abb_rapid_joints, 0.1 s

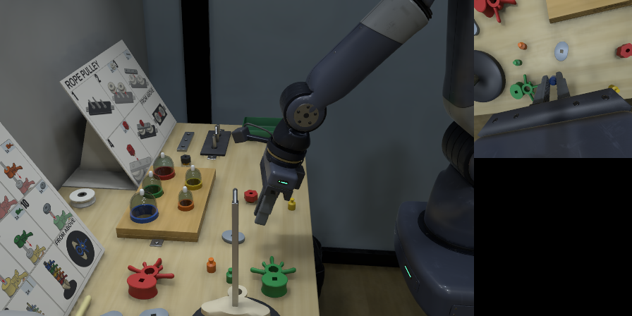R joints -7 23 113 -1 27 1, 448 45 81, 28 2 -96, 12 -99 1, 16. Torso joints 498. Base. Camera 424 756 558, 9 -89 -45, -100 -10 0
MoveAbsJ [-6.8,23.5,113.1,-1.1,27.0,1.0], vmax, fine, tool0;
g_MoveTo 15.7;
Set_torso [498.5];
Set_base [0.0,0.0,0.0];

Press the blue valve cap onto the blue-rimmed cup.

MoveAbsJ [-4.7,25.0,104.6,-0.7,33.8,0.0], vmax, fine, tool0;
g_MoveTo 7.6;
Set_base [0.1,0.0,0.0];
